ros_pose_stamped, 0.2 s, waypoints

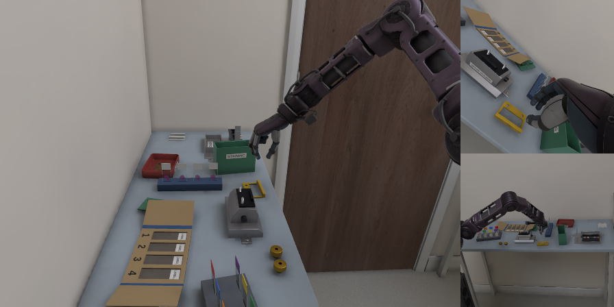R 353 -525 113, 7 0 -100, 100 2 7, 17, tips 13 25 105, 20 54 105, 5 54 106, -9 34 55, -19 34 49. Base. Camera 518 272 476, -8 -91 -41, -100 8 3
pose: {position: {x: 0.3533, y: -0.5250, z: 0.1129}, orientation: {x: 0.699, y: 0.715, z: 0.025, w: 0.025}}
gripper: {position: 0.0168}
thumb: {thumb_x: 0.0127, thumb_y: 0.0247, thumb_z: 0.1046}
index: {index_x: 0.0200, index_y: 0.0539, index_z: 0.1054}
middle: {middle_x: 0.0052, middle_y: 0.0543, middle_z: 0.1057}
ring: {ring_x: -0.0085, ring_y: 0.0338, ring_z: 0.0552}
little: {little_x: -0.0186, little_y: 0.0335, little_z: 0.0492}
base: {forward: 0.0000, left: 0.0000, turn_left: 0.000}

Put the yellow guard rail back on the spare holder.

pose: {position: {x: 0.3542, y: -0.5262, z: 0.0743}, orientation: {x: 0.689, y: 0.723, z: 0.027, w: 0.024}}
thumb: {thumb_x: 0.0127, thumb_y: 0.0243, thumb_z: 0.1046}
index: {index_x: 0.0200, index_y: 0.0534, index_z: 0.1055}
middle: {middle_x: 0.0052, middle_y: 0.0543, middle_z: 0.1058}
ring: {ring_x: -0.0086, ring_y: 0.0340, ring_z: 0.0552}
little: {little_x: -0.0184, little_y: 0.0336, little_z: 0.0489}
base: {forward: 0.0001, left: -0.0001, turn_left: 0.000}
